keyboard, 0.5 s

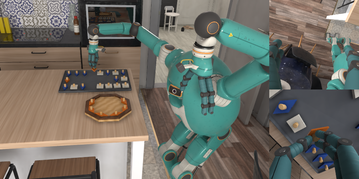R -249 617 1446, -2 100 -5, -32 -6 -94, 4, tips 0 -12 146, 12 10 147, -12 8 147. L 207 381 652, 0 100 0, -34 0 94, 126, tips 0 75 145, 12 -74 147, -12 -74 147. Base. Camera 702, 2 48 88, 100 -3 0

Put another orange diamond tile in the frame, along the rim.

R> d46 r1 s89 q19 x4
